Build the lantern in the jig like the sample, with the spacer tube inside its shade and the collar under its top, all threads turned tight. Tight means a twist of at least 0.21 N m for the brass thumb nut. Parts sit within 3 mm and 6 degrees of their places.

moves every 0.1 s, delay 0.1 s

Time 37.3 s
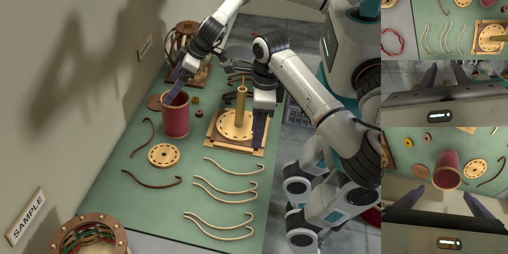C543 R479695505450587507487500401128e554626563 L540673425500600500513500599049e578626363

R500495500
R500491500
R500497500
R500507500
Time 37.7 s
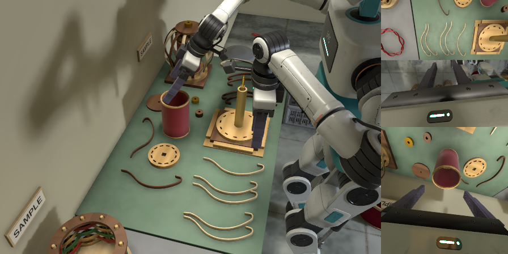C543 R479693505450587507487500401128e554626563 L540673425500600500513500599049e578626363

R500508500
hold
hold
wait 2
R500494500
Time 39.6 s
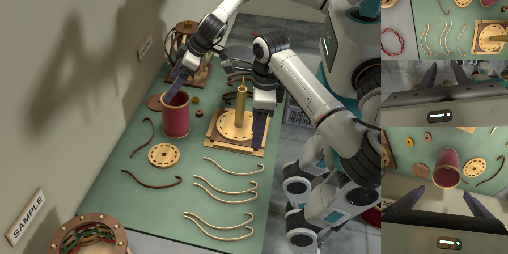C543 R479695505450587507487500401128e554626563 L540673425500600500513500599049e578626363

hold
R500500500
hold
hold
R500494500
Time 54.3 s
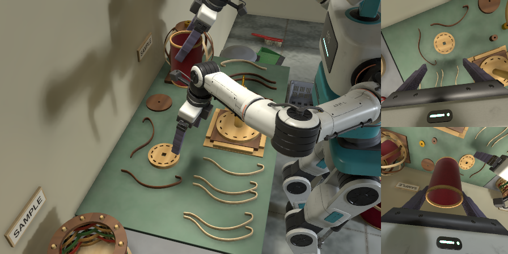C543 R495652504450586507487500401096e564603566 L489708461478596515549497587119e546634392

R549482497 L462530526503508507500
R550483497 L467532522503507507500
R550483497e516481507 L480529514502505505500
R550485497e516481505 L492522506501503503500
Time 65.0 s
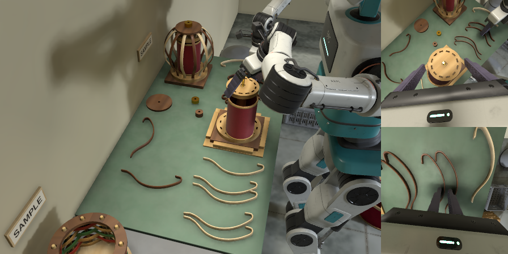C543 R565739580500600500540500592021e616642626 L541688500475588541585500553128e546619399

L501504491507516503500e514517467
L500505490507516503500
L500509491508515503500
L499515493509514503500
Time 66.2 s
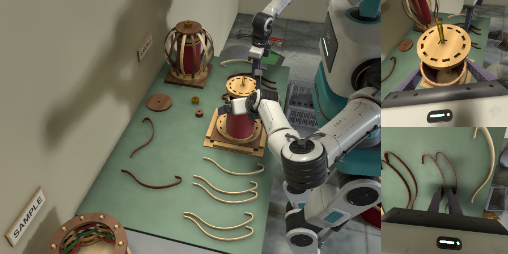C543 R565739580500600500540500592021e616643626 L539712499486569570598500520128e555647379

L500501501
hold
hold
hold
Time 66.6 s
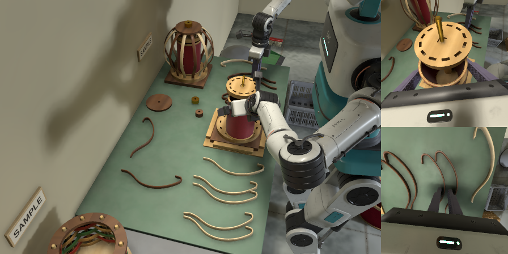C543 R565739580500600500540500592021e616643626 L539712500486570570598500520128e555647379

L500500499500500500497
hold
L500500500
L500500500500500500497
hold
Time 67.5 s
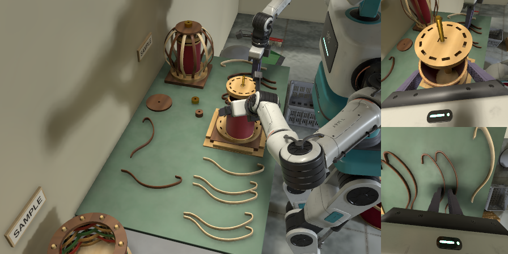C543 R565739580500600500540500592021e616643626 L539712500486570570598500520116e555647379

L500500500500500500497
hold
L500500500500500500497
hold
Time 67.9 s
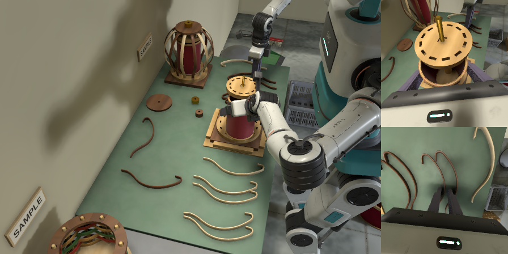C543 R565739580500600500540500592021e616643626 L539712499486570570598500520110e555647379

L500500500500500500497
hold
L500500500500500500497
hold
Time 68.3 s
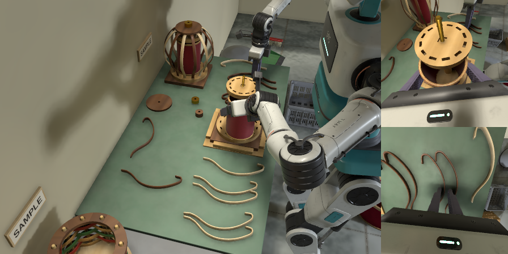C543 R565739580500600500540500592021e616643626 L539712499486570570598500520104e555647379

L500500500500500500497
hold
L500500500500500500497
hold
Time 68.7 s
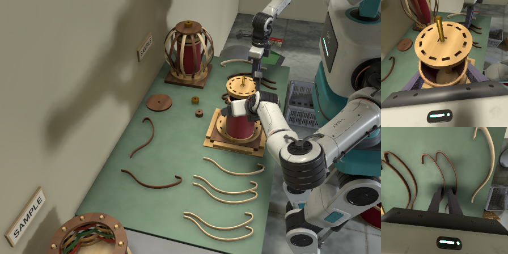C543 R565739580500600500540500592021e616643626 L539712500486570570598500520097e555647379

L500500500500500500497
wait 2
L500499501
L500498505
L501497510
L501498513e491501510
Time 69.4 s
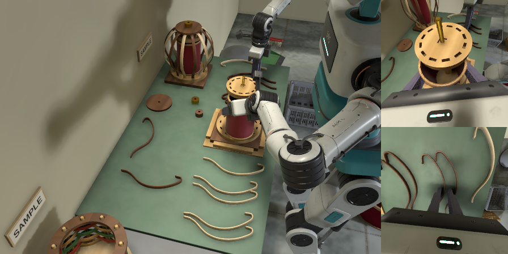C543 R565739580500600500540500592021e616643626 L539712502486570570598500520097e553647381

L501499513e491502512
L501501511e492501510
L501503509
L501502506
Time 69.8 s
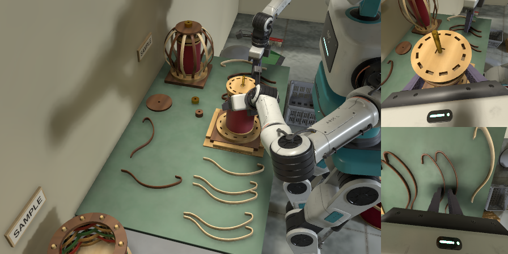C543 R565739580500600500540500592021e616643626 L539712507486570570598500520097e550648386

L500500502500499500528
hold
hold
hold
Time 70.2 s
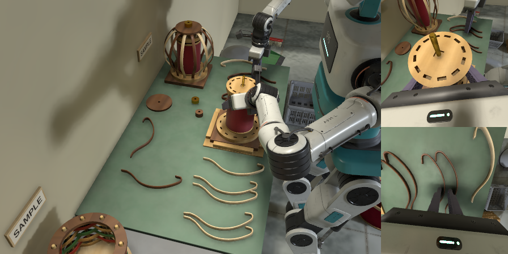C543 R565739579500600500540500592021e616643626 L539712507485570570598500521121e549649386

hold
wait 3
L500500500500500500497
L500500500500500500496
hold
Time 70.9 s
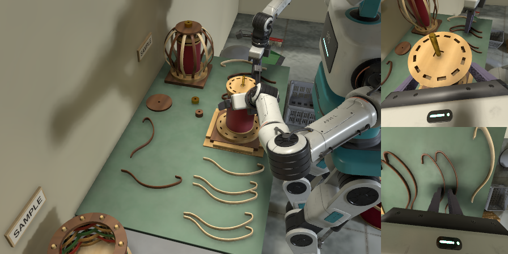C543 R565739580500600500540500592021e616643626 L539712507485570570598500521121e549649386

L500500500500500500497
hold
L500500500500500500497
hold
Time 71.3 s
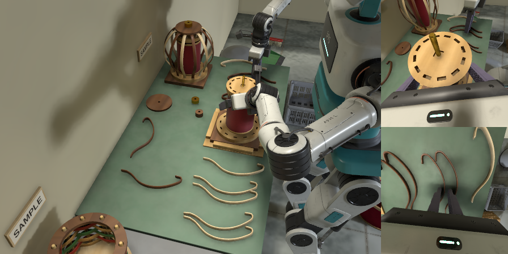C543 R565739580500600500540500592021e616643626 L539712507485570570598500521115e549649386

L500500500500500500497
hold
L500500500500500500497
hold
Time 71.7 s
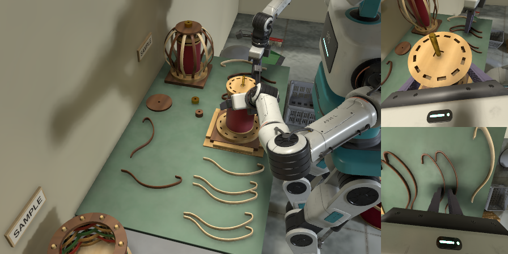C543 R565739580500600500540500592021e616643626 L539712507485570570598500521109e549649386

L500500500500500500497
hold
L500500500500500500497
hold
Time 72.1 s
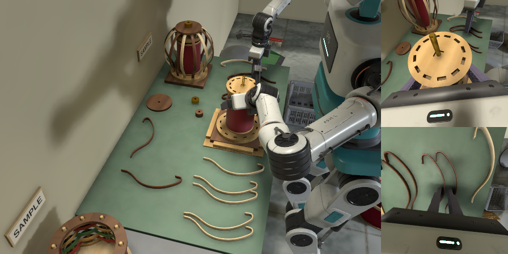C543 R565739580500600500540500592021e616643626 L539712507485570570598500521103e549649386

L500500500500500500497
hold
L500500500500500500497
hold
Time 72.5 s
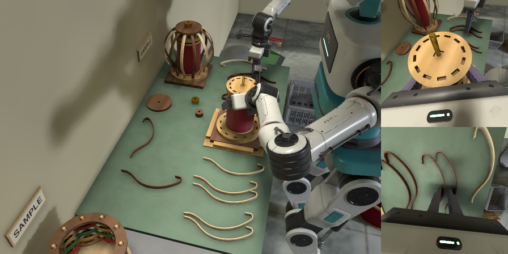C543 R565739580500600500540500592021e616643626 L539712507485570570598500521097e549649386

L500500500500500500497
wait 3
L500498500
L500497500
L499498500
L498500500
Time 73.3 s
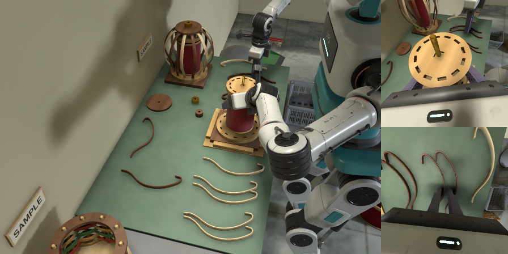C543 R565739580500600500540500592021e616643626 L539712507485570570598500521097e549648386

L499502500
L500503501
hold
L500500500500500500528
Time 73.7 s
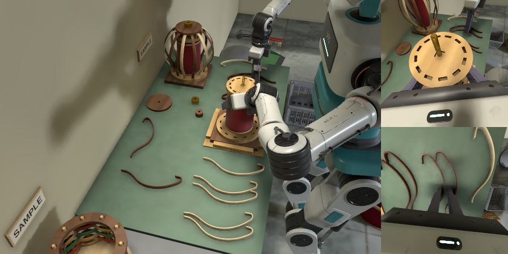C543 R565739579500600500540500592021e616643626 L539712507485570570598500521097e549649387

hold
hold
hold
hold
hold
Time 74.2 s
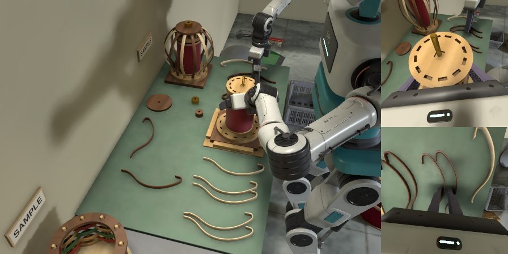C543 R565739580500600500540500592021e616643626 L539712507485570570598500521125e549649387

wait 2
R500500500500501500479
hold
R500500500500500500500
hold
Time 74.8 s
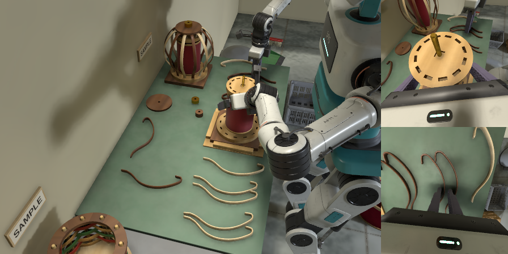C543 R565739580500600500541500591017e616643626 L539712507485570570598500521125e549649387

hold
hold
R500493500 L501496496
R500480500 L503488488
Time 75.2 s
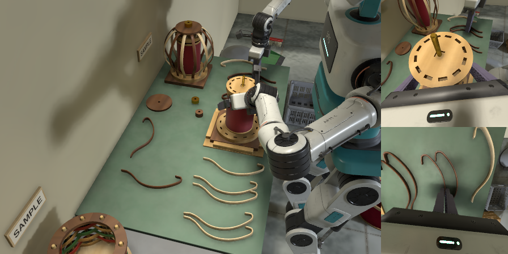C543 R565738580500600500541500591005e617643626 L539712507485570570598500521125e550648386

R500466499498496501500 L504480479
R499455498495489502500 L506473473
R499450497493483503500 L507468471500499498500
R499448497491479503500 L506465472501498496500
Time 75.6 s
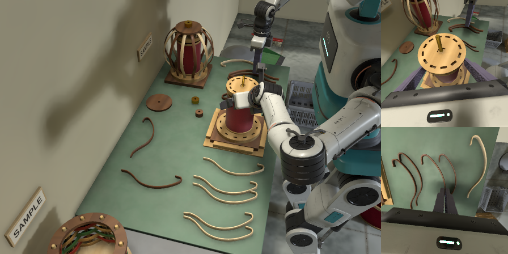C543 R565722579498600495530505595005e627642627 L541702497485570570598500521125e559640375

R498448493490476504500 L505462475501496494496
R495449488489474505500 L505460478501494492500
R491452481489474507500 L504459484501492488485e519485489
R486456473490475509500 L501459492501488484500
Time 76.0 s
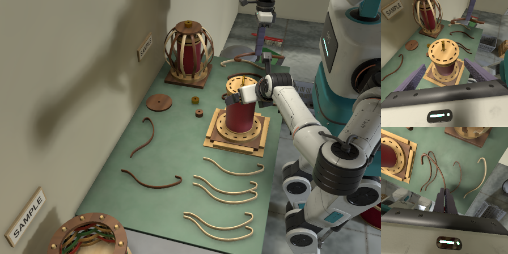C543 R564700575495598479494521598005e631641627 L543685487487570570595490528125e571634366

R483461466490475510500 L498459502501484479476
R481466461490476511500e479485498 L497460510502481475500
R479468459490478512500e478483497 L496460516502479472479
R480469458490479512500 L496460519502478470500
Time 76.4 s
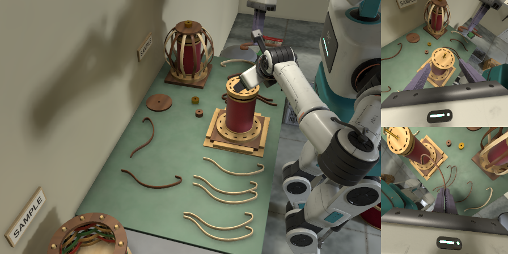C543 R556683560491592462455530584005e622634627 L543667488493572569576459550082e566625371

R480470458490478512500 L495461519502478471482e486475521
R480470458490478512500 L495463518502479473500e490476519
R482471457490478513500 L496468516502482477489
R484473454490478514500 L497474513501485481500
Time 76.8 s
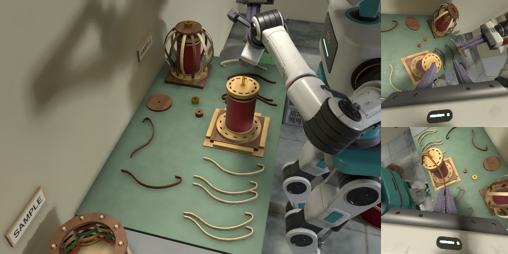C543 R547670541490584447425529559005e609628623 L541650496501572569533434568045e561615380

R486478454491480515500 L498481509501489486496
R489484455491482515500 L498488506501493492500
R493490462492485513500 L499498508501496496500
R496495474495490509500e488497494 L501510514
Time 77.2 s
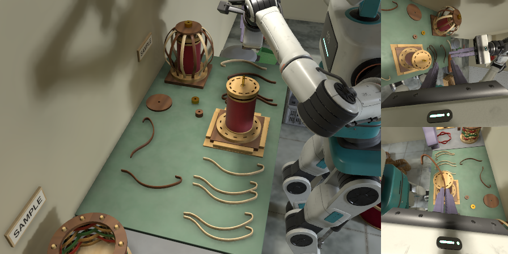C543 R541661519491573432405514528005e598627619 L540643501504571571509429570039e559612383

R498498487497495505500e495498497 L503520519
R499499496 L503523523
L502521521
L502516516e493497511
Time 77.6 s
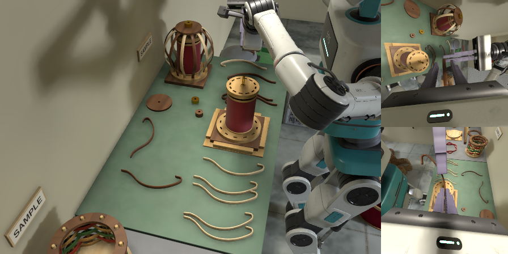C543 R541660516491571430403511523005e596626618 L541652510504571571509429570039e555612389

R500500500 L502511509e496497507
L501504504e498499503
hold
hold
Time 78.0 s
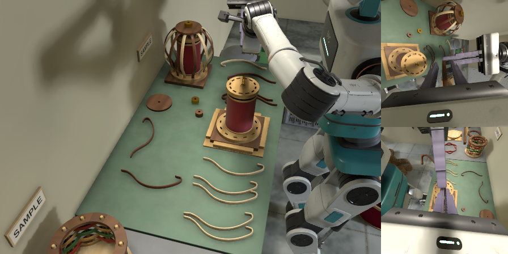C543 R541660516491571430403511524005e596626618 L542655513504571571509429570039e554611391

hold
hold
L500500500500500500460
hold
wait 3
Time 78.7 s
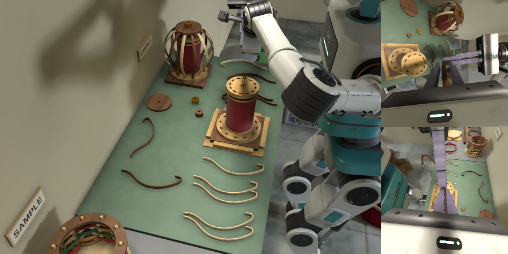C543 R541660516491571430403511524005e596626618 L542655512504571570509430570011e554611391

hold
hold
hold
R500501499500500500519 L500500500
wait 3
R500500500
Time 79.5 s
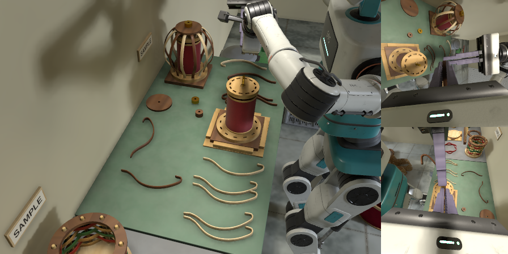C543 R541660516491571430403511524019e596626618 L542655512504571571509429570011e554611391

hold
R501495505
R502486514
R504485526501504498500 L500499498498498498500
